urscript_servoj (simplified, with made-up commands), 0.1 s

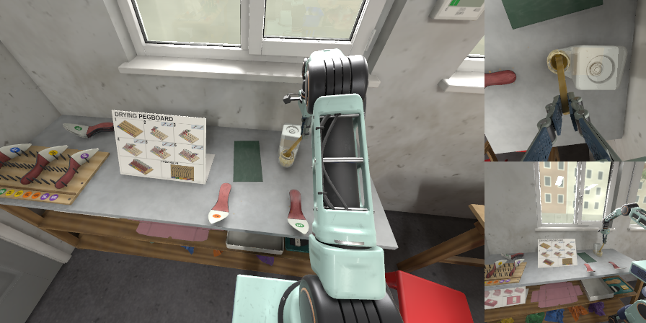R joints -5 54 -13 61 4 64 78, 679 -60 198, 2 -13 -99, 99 13 0, 13. Torso joints 409. Base. Head 6 49. Camera -2 143 763, 66 7 -75, 10 -99 0
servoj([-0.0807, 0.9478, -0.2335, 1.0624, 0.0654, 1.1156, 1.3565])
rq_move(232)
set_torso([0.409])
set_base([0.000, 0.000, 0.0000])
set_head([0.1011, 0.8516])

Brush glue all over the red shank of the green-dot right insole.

servoj([-0.1419, 0.9182, -0.2770, 1.0667, 0.0161, 1.1389, 1.4027])
rq_move(238)
set_head([0.0982, 0.8502])
